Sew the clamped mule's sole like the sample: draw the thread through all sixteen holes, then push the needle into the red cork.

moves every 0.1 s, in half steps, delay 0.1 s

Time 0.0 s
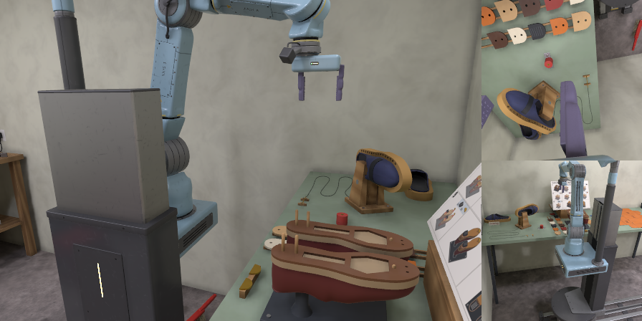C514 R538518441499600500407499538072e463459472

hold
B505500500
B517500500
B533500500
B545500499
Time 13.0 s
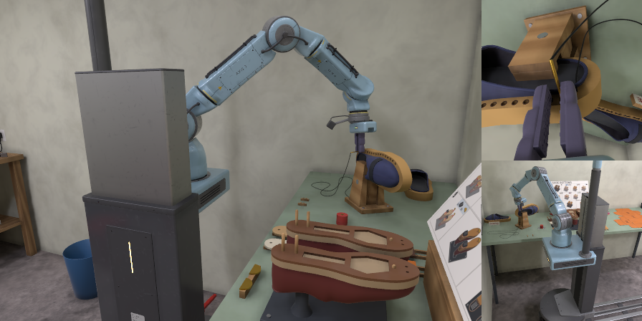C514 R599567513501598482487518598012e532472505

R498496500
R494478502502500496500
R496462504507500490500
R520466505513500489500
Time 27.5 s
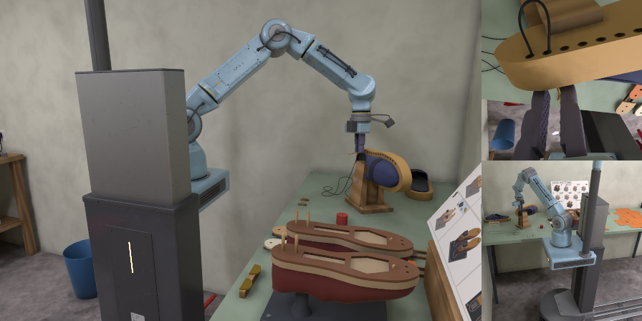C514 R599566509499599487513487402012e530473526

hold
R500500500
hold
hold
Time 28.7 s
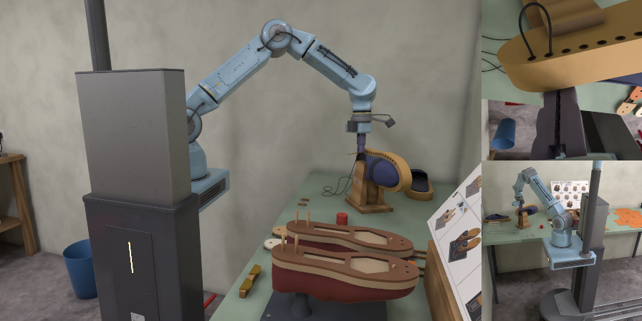C514 R599566509499599488513488402002e530473526

R490500499497500512500
R482498497497500518500
R470498494499500518500
R454494493501496510500
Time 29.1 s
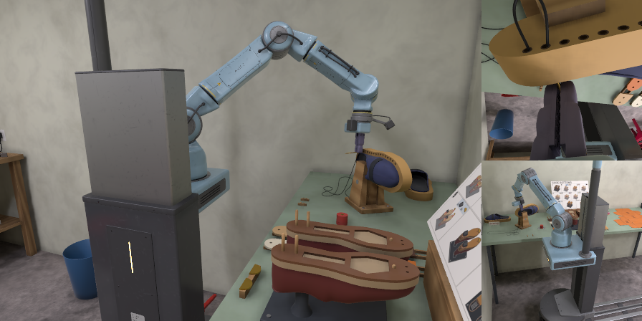C514 R595566509489598486515488402002e531474526

R440488492504490500500e463452484
R426484501508486495500
R411482518510480495500
R403484546510476495500
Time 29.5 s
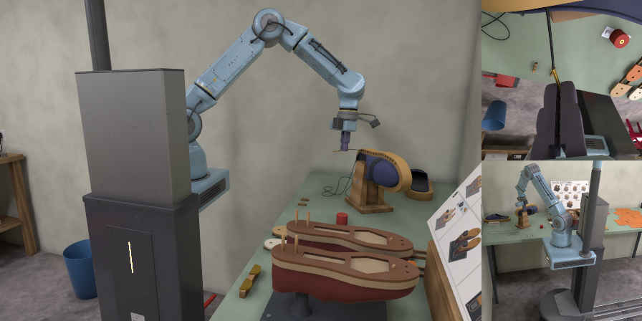C514 R580563509492599490525492403002e520462523

R401488572508474495500
R406492588506476496500
R408492594506476498500e433462516
R410492595506474498500e435466510
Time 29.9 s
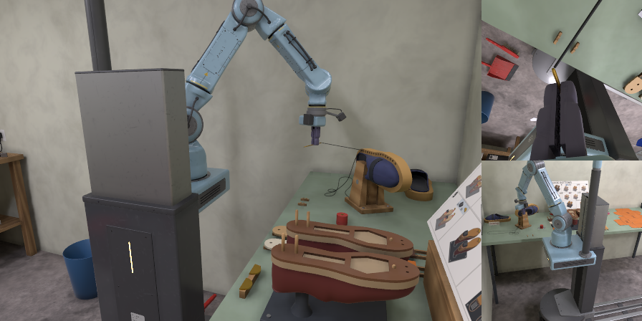C514 R562561524497600494540496409002e507453526

R408492594506474498500
R408492594506474498500
R410492595506474498500
R410492593506476500500
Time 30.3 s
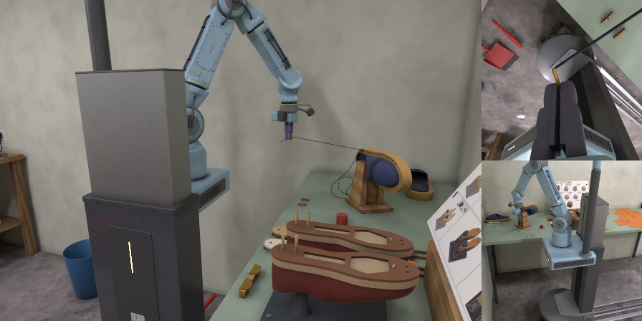C514 R542559545500600498557498418002e493446529

R410494595504476500500
R410494595502474500500
R406492596502472500500e461492518
R404492590500474502500e465494516
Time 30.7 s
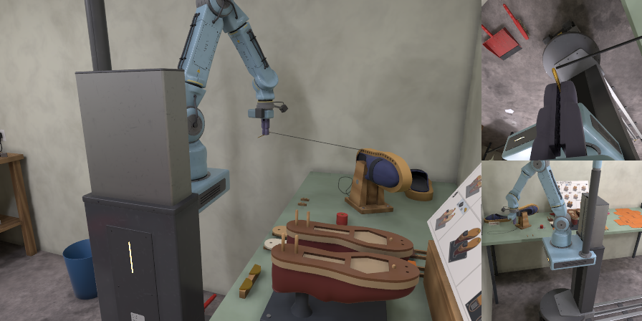C514 R520558567501600500573500432002e480443534

R400492586500474502500
R399492580502474500500
R402492568502476500500
R402492558502476502500
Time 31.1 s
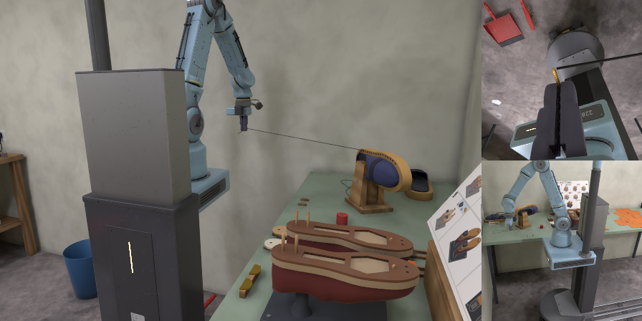C514 R499556583501600500584499446002e471442538

R401494550500476502500
R399494544500476500500
R389492539502472500500
R384492533502470502500e435498508
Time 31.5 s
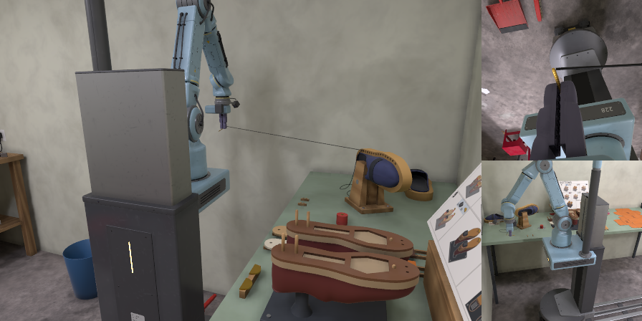C514 R476555593500600500593499463002e460442541

R380492525500468502500e436500504
R368492522500464500500e438500500
R365492516500462500500e444502496
R371492512500462502500e450504499
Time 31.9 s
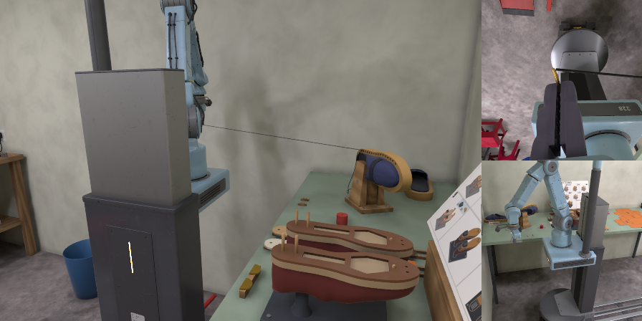C514 R453553596501600500599499485002e450442541

R371494512500460502500e450506501
R367494512500462500500e450508505
R367492512502464500500e451510507
R369492510500464502500e451512511
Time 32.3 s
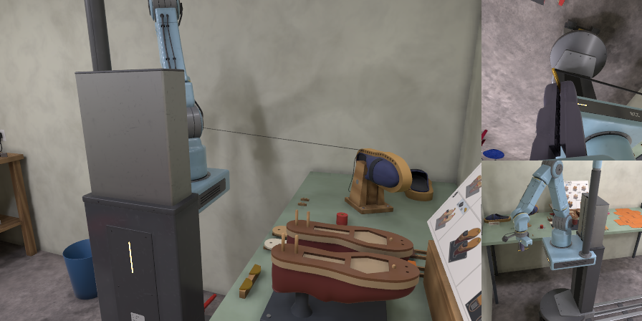C514 R425552599501600500599499513002e439443542

R369492510500466502500
R367492512500470502500
R369492510500472500500e424526505
R373494510500474500500e406530492
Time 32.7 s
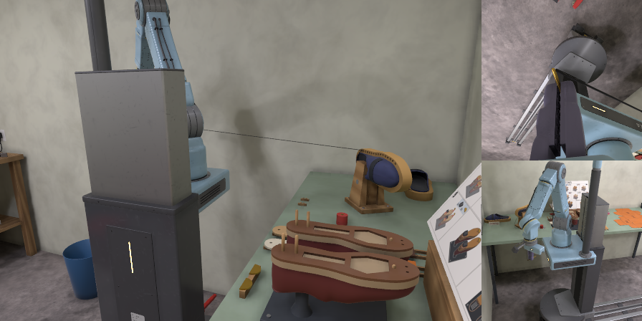C514 R397550601500600499593500536002e428447544

R367492510502474502500e399536486
R369492510502478502500e408540490
R369492510504478502500e424542499
R371494510506480504500
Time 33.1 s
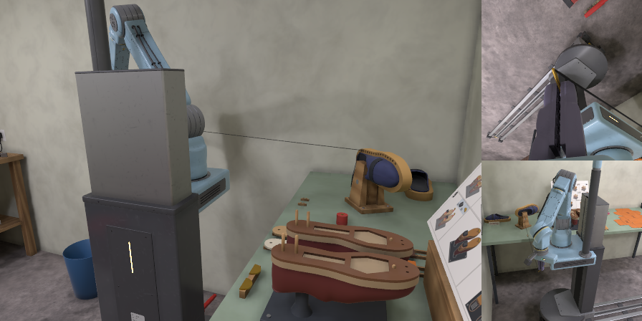C514 R368548603500600500585500552002e407454542

R371492510507482508500
R369492510509484511500
R371494510509484511500
R373494510509486511500
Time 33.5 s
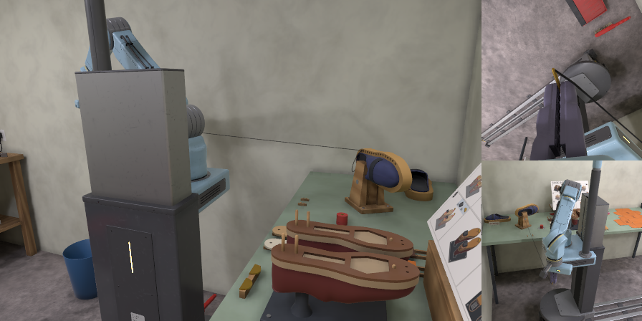C514 R340547605494600505577501563002e394464544

R373492510509486511500
R371492510509486513500
R387494509507490510500
R405494508505492510500
